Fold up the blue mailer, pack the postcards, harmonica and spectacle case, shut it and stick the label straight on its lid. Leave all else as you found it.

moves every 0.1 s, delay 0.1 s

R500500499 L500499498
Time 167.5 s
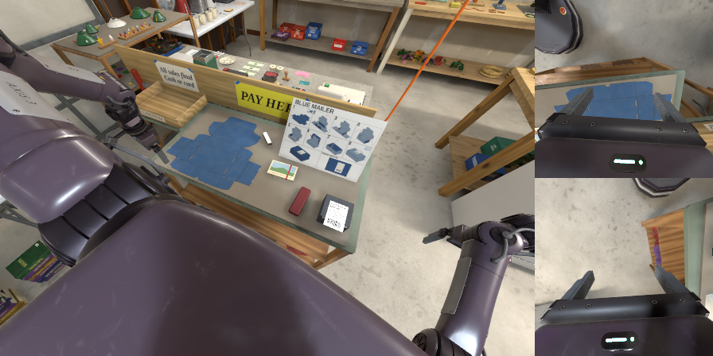C557 R644654279500600500420500560110e581614220 L387641369500600500420500560110e401523309 E537556

B500502500
B500505501
B500511503
B501517504
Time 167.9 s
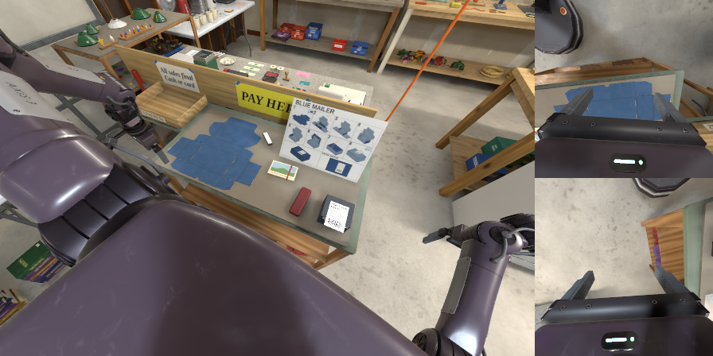C557 R644655279500600500420500560110e580614221 L387641370500600500420500560110e400523310 E537556

R498498499 B501522505
B501527506
B500532507
B500537508
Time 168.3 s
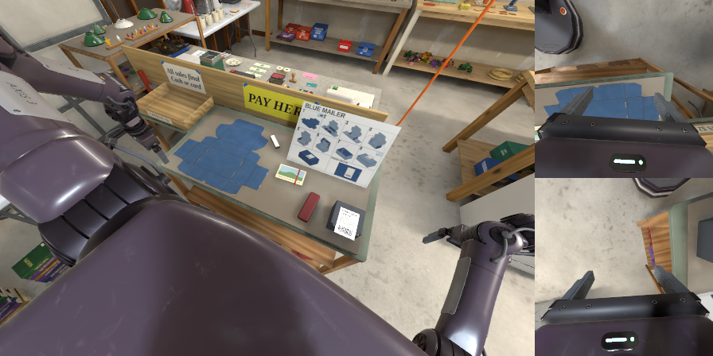C557 R644654279500600500420500560110e582614219 L387641369500600500420500560110e403523309 E537556

B501541509
B501544510
B501547510
B501551511
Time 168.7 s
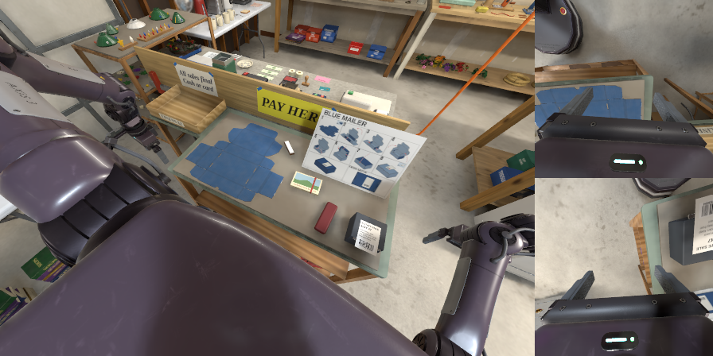C557 R644654279500600500420500560110e581614220 L387641369500600500420500560110e401523310 E537556

B501554512
B501555512
B501557512
B501558513
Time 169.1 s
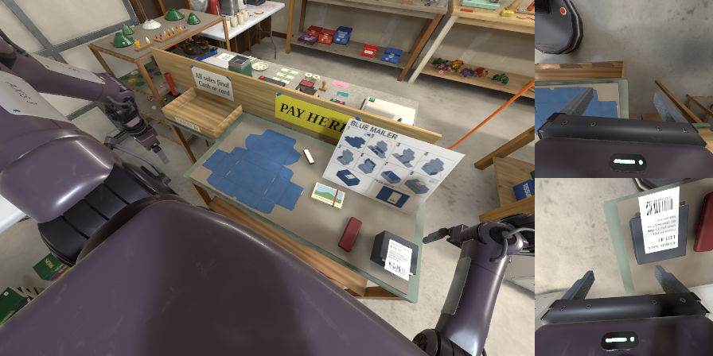C557 R644654279500600500420500560110e584614218 L387641369500600500420500560110e404523308 E537556

B501559513
B501559513
B501559513
B501557513
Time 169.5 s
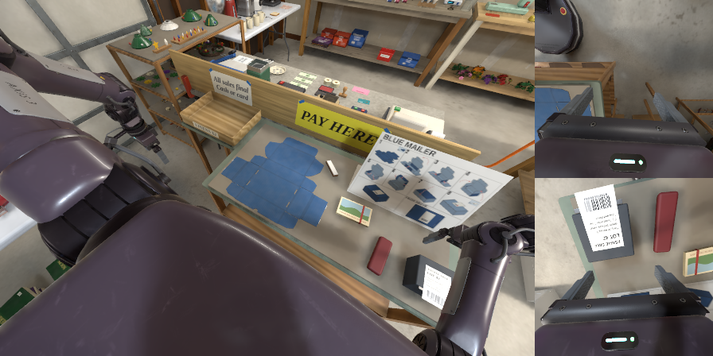C557 R644654279500600500420500560110e584614218 L387641369500600500420500560110e404523308 E537556

B501556512
B501554512
L501498498 B500552512
B500549511
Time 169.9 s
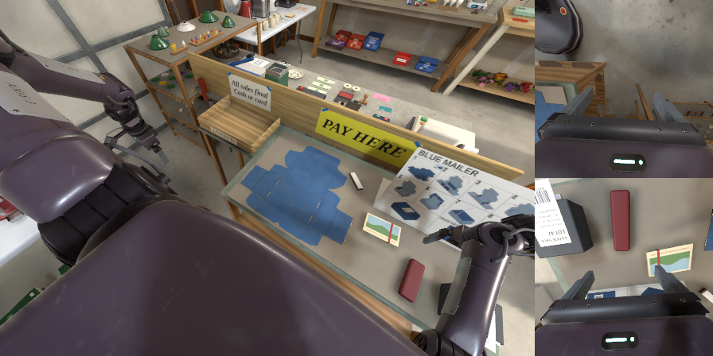C557 R644654278500600500420500560110e581614220 L388641369500600500420500560110e402523309 E537556

B501545510
B501541509
B501538508
B501533507
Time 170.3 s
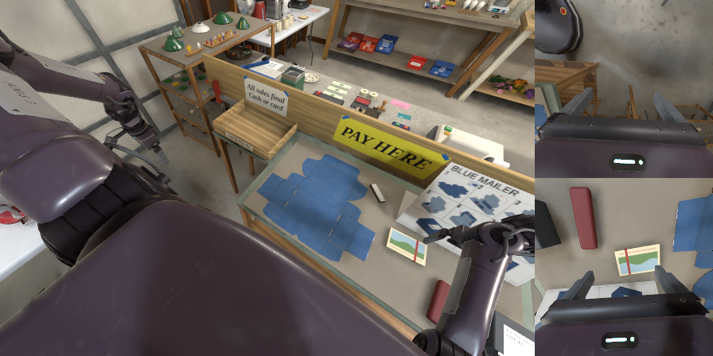C557 R645654278500600500420501560110e582614220 L388641369500600500420500560110e402523309 E537556

B501528506
B500523505
R501500498 B500519504
B500513503
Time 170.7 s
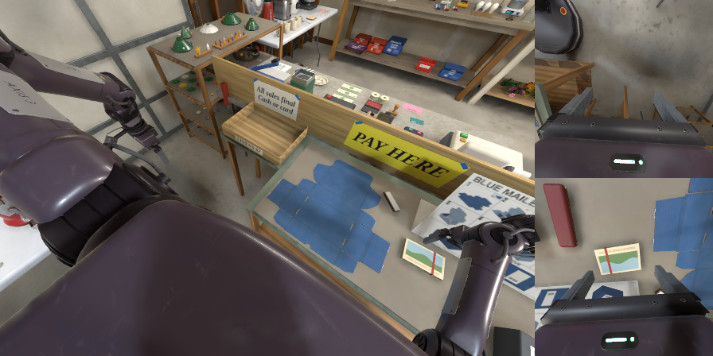C557 R645654278500600500420501560110e582614220 L388641369500600500420500560110e402523309 E537556

B500507502
hold
hold
hold
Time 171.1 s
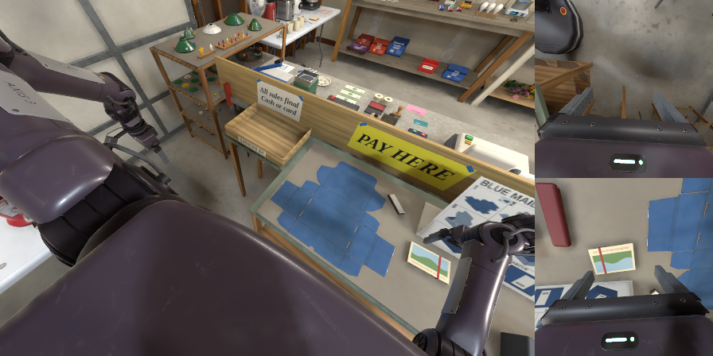C557 R645654278500600500420500560110e582614220 L388641369500600500420500560110e402523309 E537556

hold
hold
hold
hold
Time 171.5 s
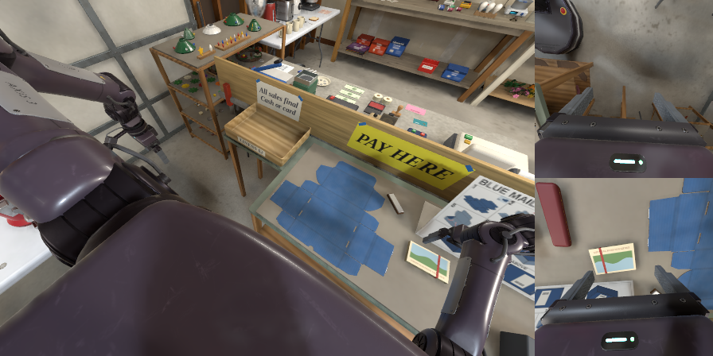C557 R644654279500600500420500560110e581614220 L387641369500600500420500560110e401523310 E537556

hold
hold
E496500
E476499
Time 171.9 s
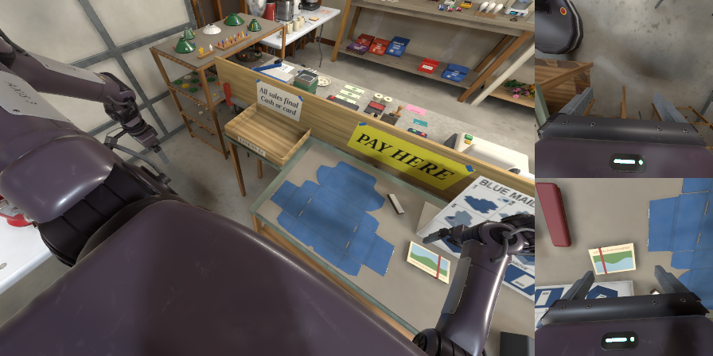C557 R644654279500600500420500559110e581614221 L387641369500600500420500559110e401523309 E537556

E446498
E414497
E394496
E392496
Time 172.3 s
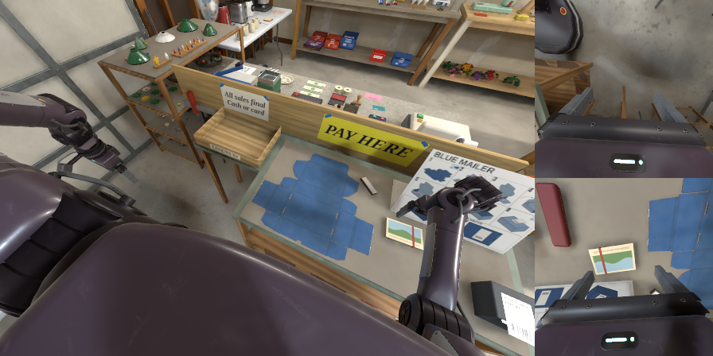C556 R623655321500600500405500532110e581615246 L350641328500600500405500532110e382523275 E519556

E409496
E441498
hold
hold
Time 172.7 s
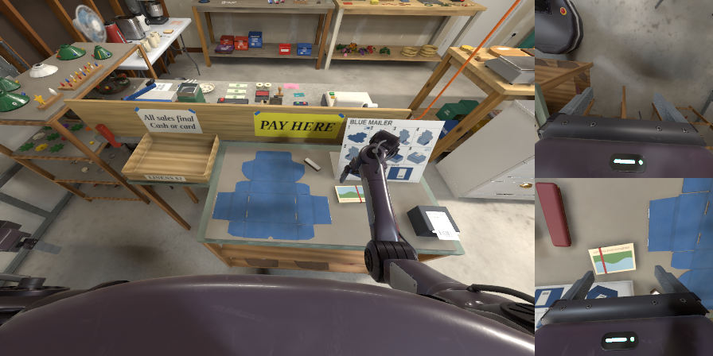C556 R589655354500600500400500501110e572615270 L328641276500600500400500501110e374524236 E501555

hold
hold
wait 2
R489494508508490489460 L518501524511490497460
R477488518516481477460 L534504549522480493460
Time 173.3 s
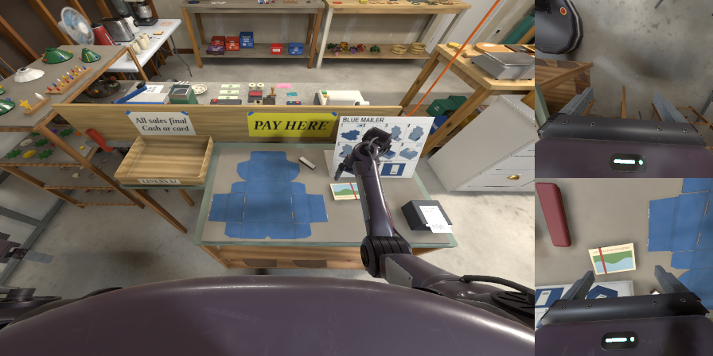C556 R587655356503600502400503498110e572616269 L328641275501600502400501497110e374524232 E500555

R470484520519478474460 L538504556526478492460
R469483520520477475460 L538503556526477492500
R469483522520476474460 L539501558527477492460
R468484522519477474461 L538500557527477492460
